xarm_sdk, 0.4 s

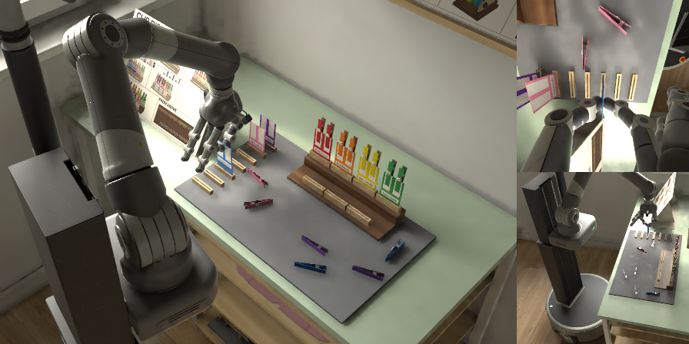R 434 378 122, 0 0 -100, -98 -21 0, 0, tips 0 -11 175, 30 112 167, 0 9 177, -30 112 167. Base. Camera -231 -852 1361, 38 61 -69, 84 -54 0
arm.set_servo_cartesian([434.3, 378.1, 122.4, -179.9, -0.1, -78.0])
arm.set_gripper_position(0)
arm.move_thumb(0.0, -10.9, 175.4)
arm.move_index(30.3, 112.3, 167.0)
arm.move_middle(0.0, 8.9, 177.3)
arm.move_ring(-30.3, 111.8, 167.4)
base.move(0.0, 0.0, 0.0)

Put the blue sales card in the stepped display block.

arm.set_servo_cartesian([466.9, 334.8, 147.4, -179.8, 1.9, -77.9])
arm.set_gripper_position(3)
arm.move_thumb(0.0, -4.6, 172.8)
arm.move_index(30.3, 99.1, 174.2)
arm.move_middle(0.0, -1.2, 172.9)
arm.move_ring(-30.3, 100.7, 173.6)
base.move(0.1, 0.0, 0.0)
